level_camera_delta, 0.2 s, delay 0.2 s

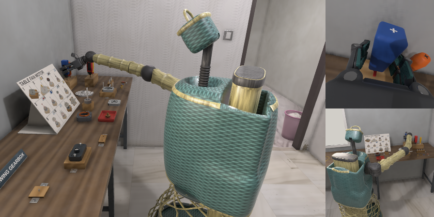R -721 441 1731, -88 47 -1, -2 -1 100, 61. Base. Camera 1397, 2 38 92, 100 -6 0

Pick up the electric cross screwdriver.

R501500501500500500453 B500500500
